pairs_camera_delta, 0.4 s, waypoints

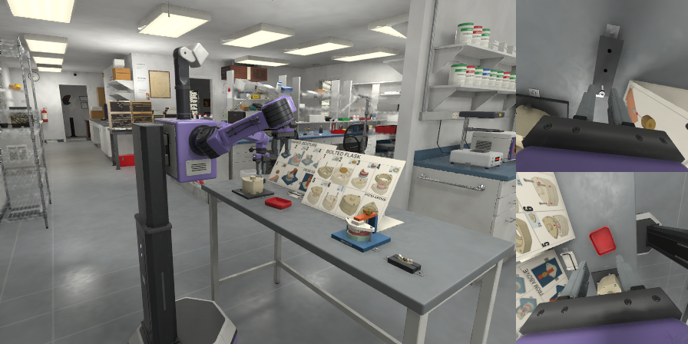R 111 -90 1371, -1 98 22, -84 11 -54, 50. L 18 4 1841, -1 98 22, 83 -11 54, 26. Base. Camera 471, 1 -98 -22

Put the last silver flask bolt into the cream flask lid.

R: position x=+0 y=+0 z=+0 | L: position x=+0 y=+3 z=+1 rotation rx=+0.0 ry=+0.0 rz=-0.1
